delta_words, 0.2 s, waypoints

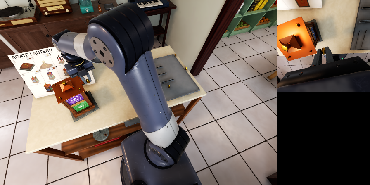R -268 501 403, 0 100 1, 84 0 55, 15. Base. Camera 757, 0 84 55, 100 0 0

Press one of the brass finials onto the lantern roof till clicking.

R left 33 up 7 near 24 tipaway 0 close 15 B500500500
